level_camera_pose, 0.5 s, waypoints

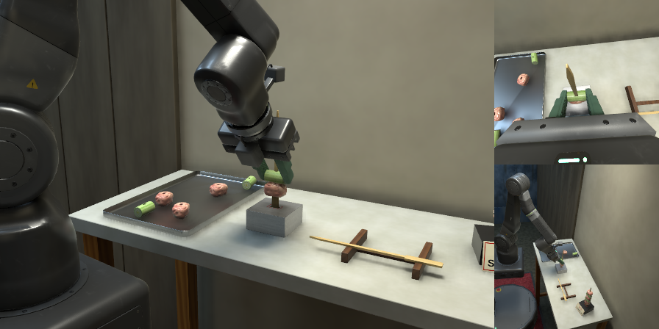R 48 235 787, 32 77 55, 86 0 -50, 34. Camera 332, 0 27 96, 100 0 0
R512559447532577555586500450034

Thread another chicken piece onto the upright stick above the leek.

R512559447532577555586500450054
